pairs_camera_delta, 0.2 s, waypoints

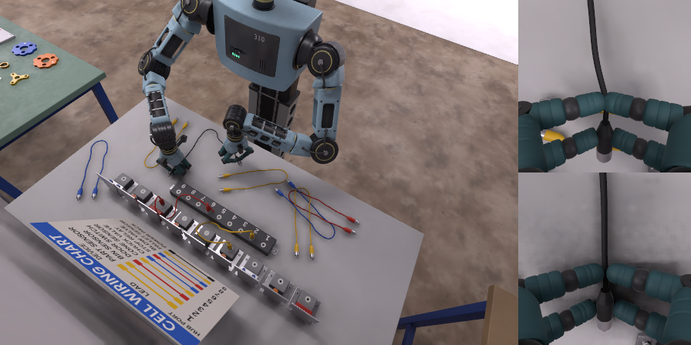R -328 -10 1099, -6 54 84, 88 42 -21, 1, tips 19 -8 109, 19 9 109, -19 14 109, -19 -15 109. L -91 -54 1071, -6 54 84, 88 -37 30, 0, tips 19 6 107, 19 -6 107, -19 -12 107, -19 12 107. Base. Camera 930, 6 -54 -84

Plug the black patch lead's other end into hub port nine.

R: position x=+0 y=+2 z=+4 rotation rx=-0.3 ry=-0.1 rz=+0.1 grip=-1 thumb thumb_x=+0 thumb_y=+11 thumb_z=-9 index index_x=+0 index_y=-16 index_z=-14 middle middle_x=+0 middle_y=-17 middle_z=-13 ring ring_x=+0 ring_y=+17 ring_z=-13 | L: position x=+0 y=+0 z=+0 rotation rx=+0.1 ry=+0.3 rz=+0.0 grip=+1 thumb thumb_x=+0 thumb_y=-8 thumb_z=-6 index index_x=+0 index_y=+13 index_z=-11 middle middle_x=+0 middle_y=+14 middle_z=-11 ring ring_x=+0 ring_y=-13 ring_z=-11 | base forward=+0 left=-1 turn_left=+0.0
